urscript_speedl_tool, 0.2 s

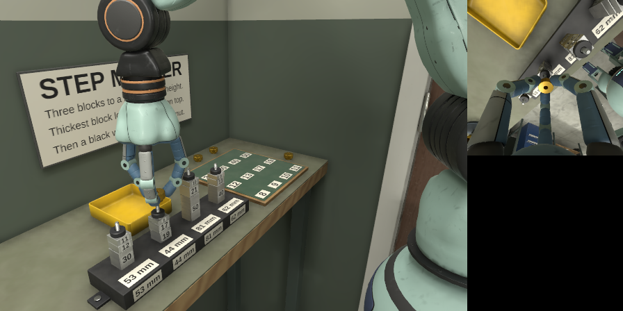R -125 248 452, 0 100 -1, 90 -1 -43, 20, tips 0 -17 147, 15 9 146, -16 10 146. Base. Camera 354, 0 38 92, 100 1 0

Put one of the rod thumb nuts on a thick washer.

speedl(in_tool([0.005, -0.005, 0.016, 0.00, 0.00, 0.00]), a=5)
rq_move(247)
set_thumb([0.000, 0.000, 0.000])
set_index([0.000, 0.000, 0.000])
set_middle([0.000, 0.000, 0.000])
set_base([0.000, 0.000, 0.00])
